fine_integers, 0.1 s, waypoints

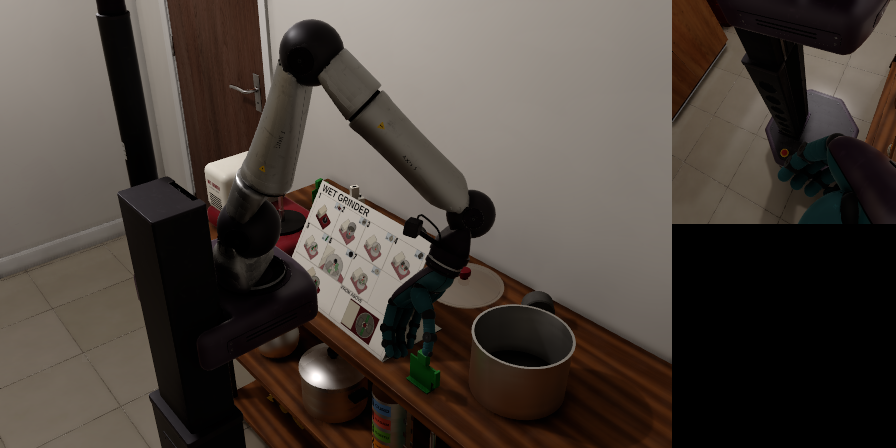R 138 -341 341, -50 -51 -70, -16 85 -50, 62, tips 15 8 125, 21 85 125, 4 86 125, -12 86 122, -27 87 109. Base. Camera -458 -939 1054, 53 69 -50, 78 -62 -3
13800,-34074,34130,191,-24858,7381,6225,1507,795,12453,2100,8485,12549,398,8556,12541,-1249,8578,12176,-2731,8660,10900,0,0,0

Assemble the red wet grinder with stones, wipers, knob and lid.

20295,-33848,32132,-3084,-27144,9628,4774,1505,1414,12453,2100,7894,12545,399,8102,12544,-1249,7666,12175,-2738,7796,10931,32,17,4
